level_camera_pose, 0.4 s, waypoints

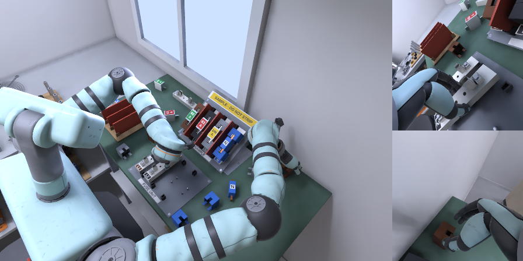R 319 731 479, 26 90 36, 68 10 -73, 41, tips 13 13 105, 18 66 105, 3 66 105. L -121 761 498, 7 99 -9, 67 -11 -73, 26, tips 12 -19 104, 18 -58 105, 3 -59 106. Base. Camera 803, 0 76 66, 100 0 0
R580683370526590536568510427041t500500500i500500500m500500500 L470690374507599491567489427026t500500500i500500500m500500500 B500500500

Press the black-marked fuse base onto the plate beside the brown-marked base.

Rt500499500i500501500m500501500 L470691375505600493567492426012t502473491i499517495m501511495
